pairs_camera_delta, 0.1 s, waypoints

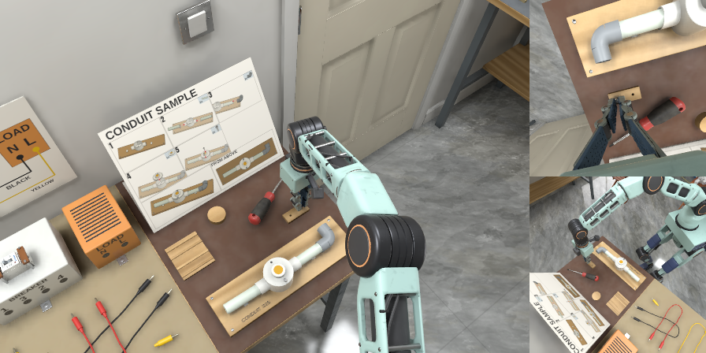R 93 66 1200, 2 55 84, -82 49 -30, 8. Camera 1082, -2 -55 -84

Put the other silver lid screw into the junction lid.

position x=+0 y=-4 z=-7 rotation rx=-0.2 ry=+0.5 rz=+0.0 grip=-8
